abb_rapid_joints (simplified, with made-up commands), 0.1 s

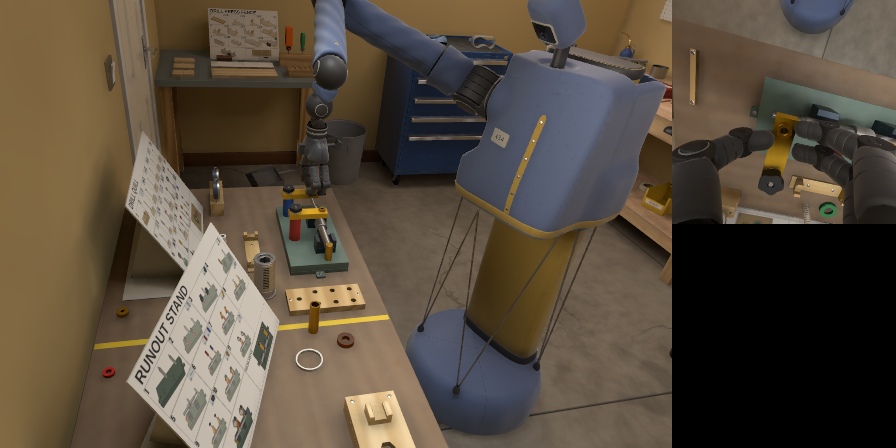R joints 127 49 -128 122 -71 13 79, 650 -316 117, 3 -1 -100, 20 98 -1, 21, tips 0 -23 158, 15 22 161, -15 20 160. Torso joints 597. Base. Camera 1402 783 845, -52 -67 -53, -82 57 8
MoveAbsJ [127.3,49.2,-127.9,122.1,-71.0,13.4,79.1], v10, fine, tool0;
g_MoveTo 21.4;
Set_thumb [0.0,-22.9,158.4];
Set_index [15.2,21.6,160.6];
Set_middle [-15.2,20.4,159.6];
Set_torso [597.2];
Set_base [0.0,0.0,0.0];

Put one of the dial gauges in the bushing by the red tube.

MoveAbsJ [130.2,49.6,-127.9,121.3,-72.3,16.0,76.1], v200, fine, tool0;
g_MoveTo 31.4;
Set_thumb [0.0,-27.8,158.5];
Set_index [15.2,26.4,159.6];
Set_middle [-15.2,26.0,159.6];
